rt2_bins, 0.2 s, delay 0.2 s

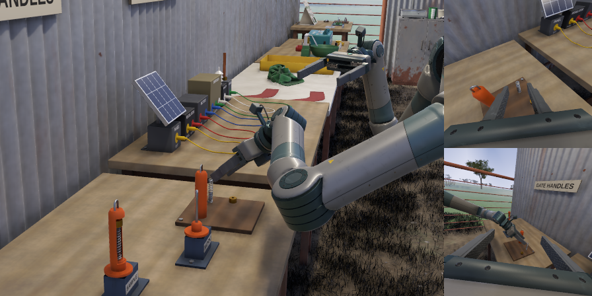R 423 -279 342, 56 80 -21, 82 -58 0, 128. L 663 -57 107, 67 -34 -66, -45 -89 0, 50. Base. Camera 408 1411 627, 17 -94 -29, -98 -18 2

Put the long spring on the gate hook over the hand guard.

0 128 128 128 128 128 128 0 135 125 116 127 127 128 179 128 128 128
